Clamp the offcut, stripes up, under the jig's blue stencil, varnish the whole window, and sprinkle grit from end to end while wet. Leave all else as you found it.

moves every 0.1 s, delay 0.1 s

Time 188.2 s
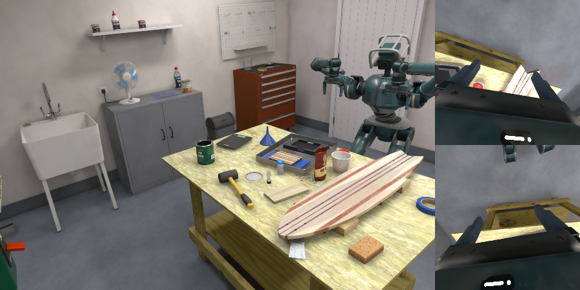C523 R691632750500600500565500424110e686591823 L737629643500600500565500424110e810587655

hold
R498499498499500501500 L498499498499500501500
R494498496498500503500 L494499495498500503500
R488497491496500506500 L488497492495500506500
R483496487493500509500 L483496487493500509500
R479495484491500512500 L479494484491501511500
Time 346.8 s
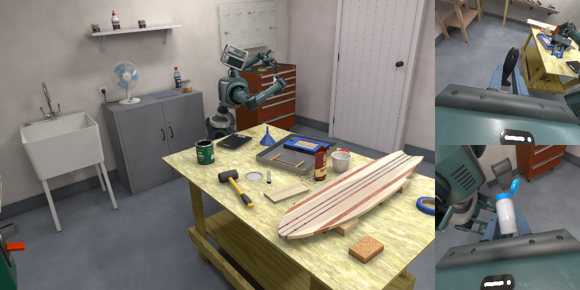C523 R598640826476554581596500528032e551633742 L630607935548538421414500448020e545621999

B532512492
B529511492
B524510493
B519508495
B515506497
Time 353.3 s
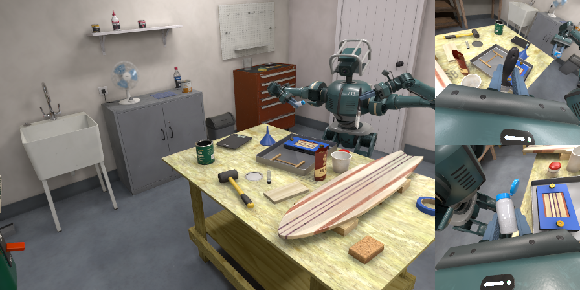C523 R627640727572554457449500414032e605633820 L677607625411538526528500596020e789621629

B517509476
B514508481
B511506486
B507504490
B504502494
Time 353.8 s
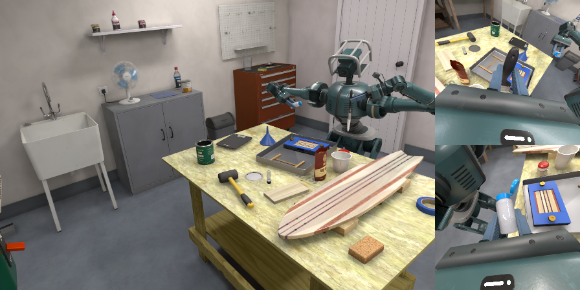C523 R622640725568554451442500419032e609633820 L664606619414538533536500593020e775621612

hold
hold
L495501507501502501500
L489503515502504502500
L481505525503506504500
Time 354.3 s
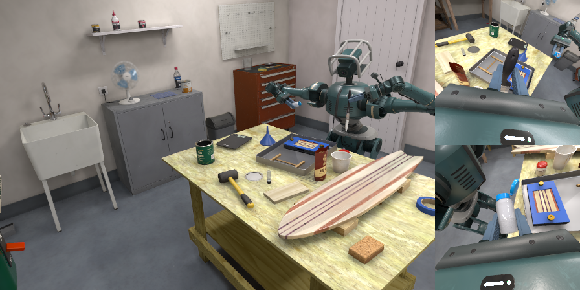C523 R622640725568554450441500419032e609633820 L662607620414538535538499593020e774621612

L474507535504508506500
L469508542505510507500
L466509547506511508500
L464509549507511509500e465495491
L465508548507511509500e457498492
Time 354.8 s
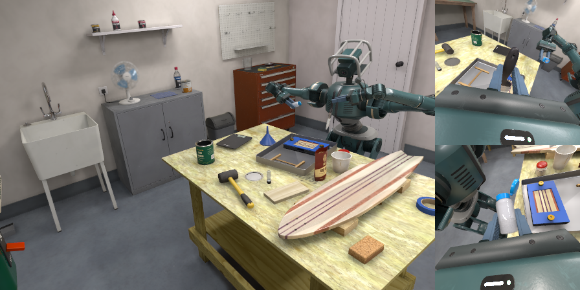C523 R622640725568554450441500419032e609633820 L646611639418525551552498585020e763619607

L465511547507510509500
L466514545507509510500
L473521536506507509500
L481528525504505506500
L489535515503503504500
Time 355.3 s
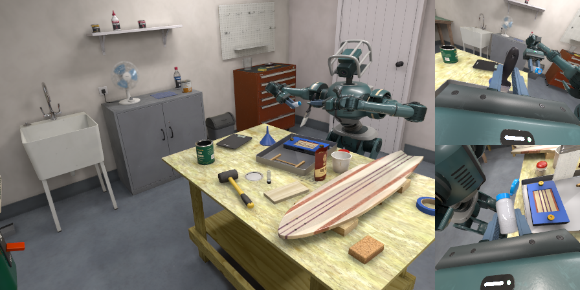C523 R622640725568554450441500419032e609633820 L627618663426504567567499574020e738626603

L494540508501502502500
L498541503500501501500
L500539501
L500531500
L500522500
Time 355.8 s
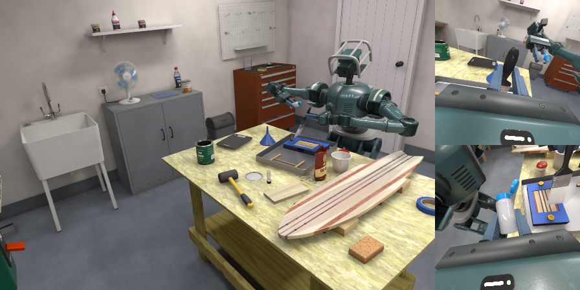C523 R622640725568554450441500419032e609633820 L624641667428500569569500572020e733646603

L500511500
hold
hold
hold
hold
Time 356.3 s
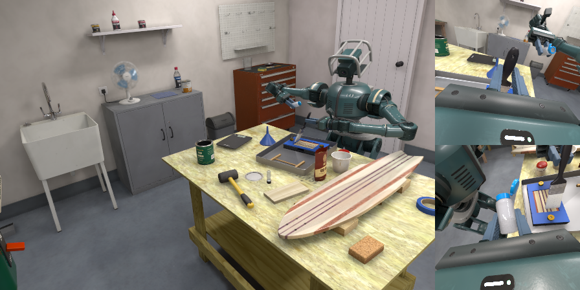C523 R622640725568554450441500419032e609633820 L624645667428500569569500572020e733648603

hold
hold
L500501500
L500503500501500500500
L500505500
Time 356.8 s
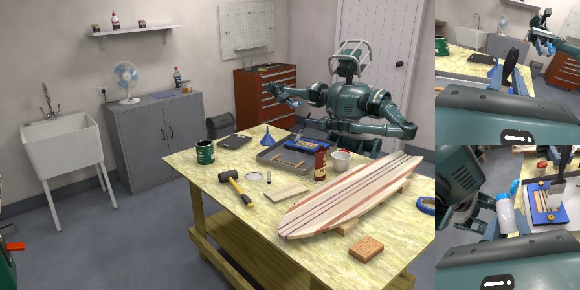C523 R622640725568554450441500419032e609633820 L624645667428500569569500572020e733648603

L500505500
L500504500
L500504500
L500505500
L500505500
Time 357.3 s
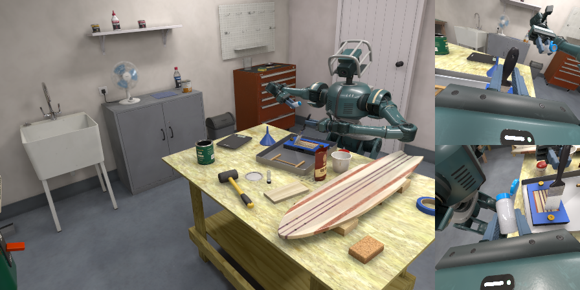C523 R622640725568554450441500419032e609633820 L624648667428500569569500572020e734650604

L500504500
L500504500
L500504500e500500500
L500500500
hold
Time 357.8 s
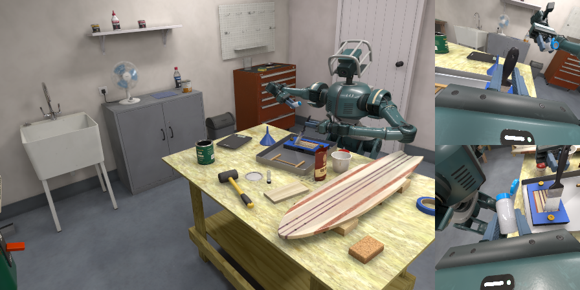C523 R622640725568554450441500419032e609633820 L624650667428500569569500572020e734651604

hold
hold
hold
hold
hold
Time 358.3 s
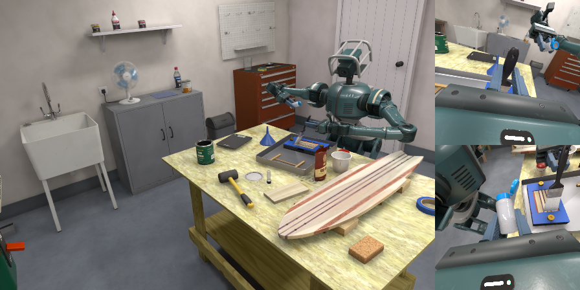C523 R622640725568554450441500419032e609633820 L624650667428500569569500572020e734651604

L500501498
L500502496500499501500
L503502494
L507501492
L509501490
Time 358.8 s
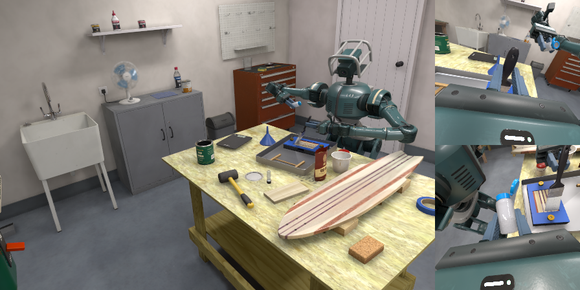C523 R622640725568554450441500419032e609633820 L625651665427499569569500573020e736652604

L511501488
L512501487
L513501486
L514500486
L514500486
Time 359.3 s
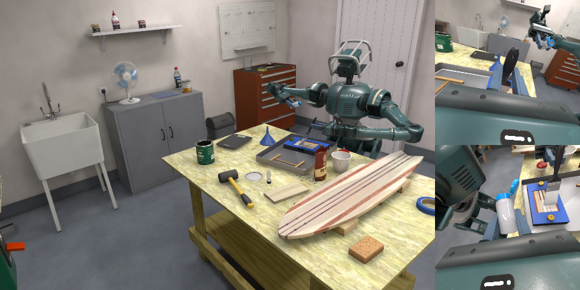C523 R622640725568554450441500419032e609633820 L631651659427499569569500573020e743652604

L514500486
L513500486
L513501486
L513501486
L511500488
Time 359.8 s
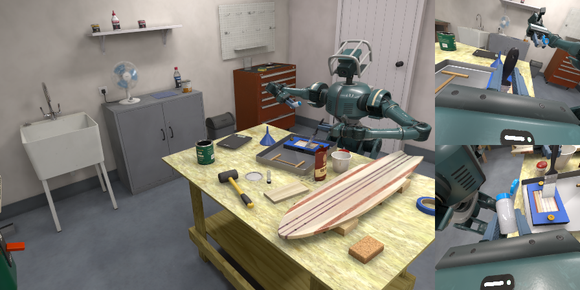C523 R622640725568554450441500419032e609633820 L639651652427499569569500573020e753651605

L508500492
L505497495
L503493498
L499488503
L495485511
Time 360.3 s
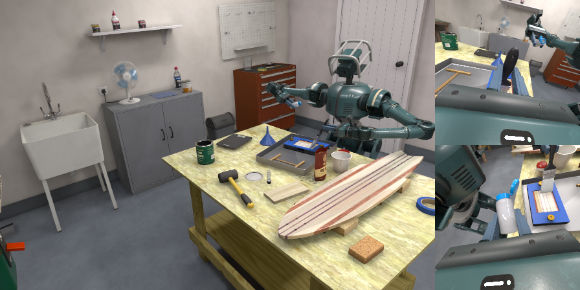C523 R622640725568554450441500419032e609633820 L643650648427500569569500573021e758649606

L487490524
L481498535
L478501540
L480501539
L485501530
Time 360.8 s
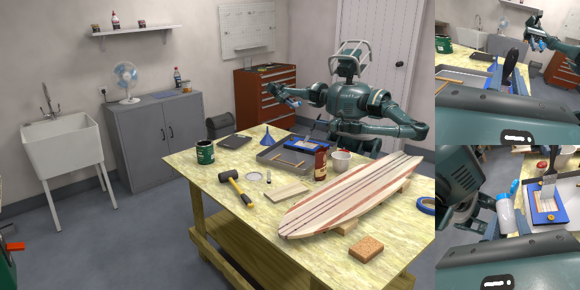C523 R622640725568554450441500419032e609633820 L635646662427499569569500573021e746650604

L490501520
L495500509
hold
L500500500
hold
